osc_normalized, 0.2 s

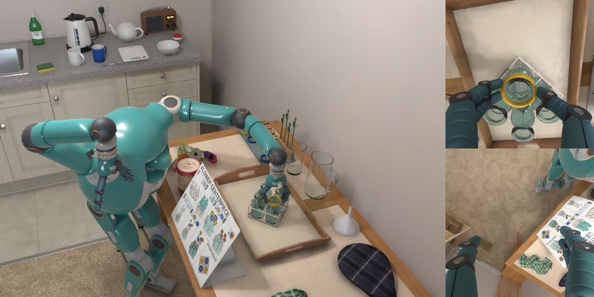R 283 -428 505, 0 0 -100, 0 100 0, 126, tips 0 -75 146, 12 74 147, -12 74 147. L 623 170 134, 3 2 -100, -79 -61 -3, 52, tips 0 35 145, 12 -35 146, -12 -35 146. Base. Camera 1044 -1218 1454, -35 72 -59, 89 46 2

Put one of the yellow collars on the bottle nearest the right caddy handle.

[0.000, 0.000, 0.000, 0.000, 0.000, 0.000, -1.00, 0.000, 0.000, 0.000, 0.000, 0.000, 0.000, 0.000, 0.000, 0.000, 0.002, 0.002, -0.109, 0.000, 0.000, 0.000, 0.40, 0.000, 0.000, 0.000, 0.000, 0.000, 0.000, 0.000, 0.000, 0.000, 0.000, 0.000, 0.000]
